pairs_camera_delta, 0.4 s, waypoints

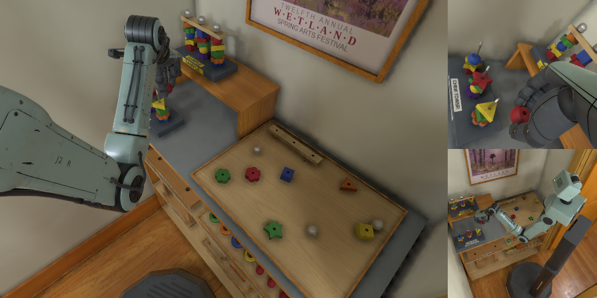R -188 -205 803, 0 65 76, 7 -76 65, 27, tips 20 33 148, 31 79 150, 8 80 150, -13 51 70. Base. Camera 678, 0 -64 -76

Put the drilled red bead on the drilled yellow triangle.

position x=-17 y=-20 z=+8 rotation rx=+0.5 ry=-0.2 rz=+0.1 grip=-15 thumb thumb_x=+0 thumb_y=+8 thumb_z=-2 index index_x=+0 index_y=-3 index_z=-1 middle middle_x=+0 middle_y=-4 middle_z=-2 ring ring_x=+0 ring_y=+1 ring_z=-2 | base forward=+0 left=+0 turn_left=+0.0
